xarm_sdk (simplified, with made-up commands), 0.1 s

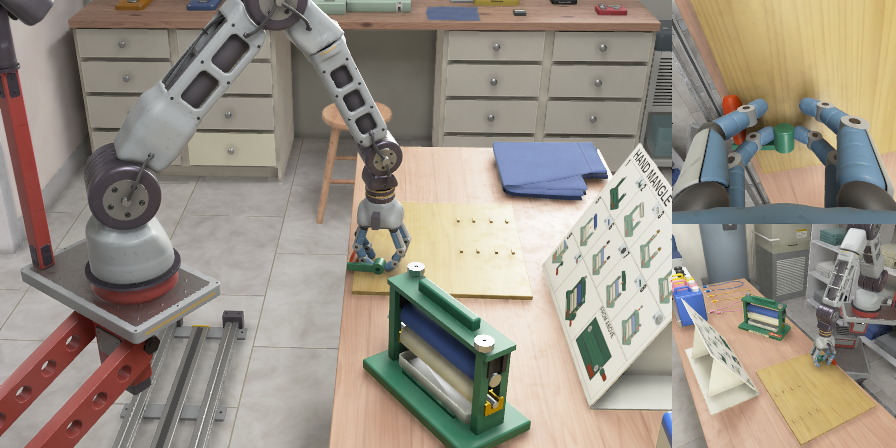R 710 -264 28, 6 1 -100, 40 -92 2, 34, tips 19 -25 146, 18 25 147, -18 18 146, -18 -18 146. Base. Camera -551 -1165 947, 68 55 -47, 63 -78 -1
arm.set_servo_cartesian([709.8, -263.7, 27.5, 179.0, -3.4, 23.4])
arm.set_gripper_position(232)
arm.move_thumb(18.7, -25.3, 146.2)
arm.move_index(18.4, 25.1, 147.0)
arm.move_middle(-18.4, 17.6, 145.8)
arm.move_ring(-18.4, -18.3, 146.2)
base.move(0.0, 0.0, 0.0)

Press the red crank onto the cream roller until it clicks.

arm.set_servo_cartesian([709.9, -263.8, 37.0, 178.7, -3.5, 23.6])
arm.set_gripper_position(233)
arm.move_index(18.4, 25.3, 147.0)
arm.move_middle(-18.4, -0.2, 138.9)
arm.move_ring(-18.4, -0.4, 139.2)
base.move(0.0, 0.1, 0.0)
